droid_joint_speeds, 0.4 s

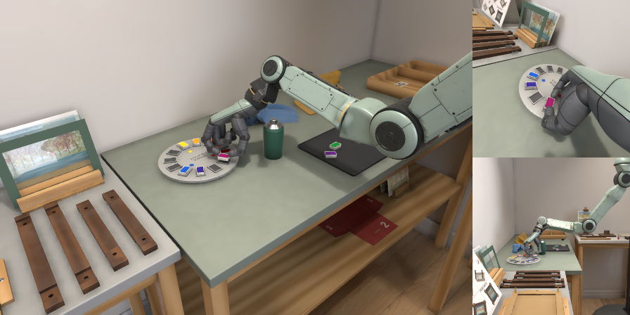R joints 11 31 70 33 -78 -22, 735 17 26, -14 34 -93, 95 31 -3, 12, tips 22 33 129, 24 77 131, 8 53 81, -13 50 73. Torso joints 622. Base. Camera 162 601 530, 57 -63 -53, -76 -65 -5

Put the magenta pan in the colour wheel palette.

[0.00, 0.00, -0.03, 0.01, 0.02, -0.02, 0.92, 0.000, 0.000, 0.000, 0.000, 0.000, 0.000, 0.000, 0.000, 0.000, 0.000, 0.000, 0.000, 0.000, 0.000, 0.000, 0.000]
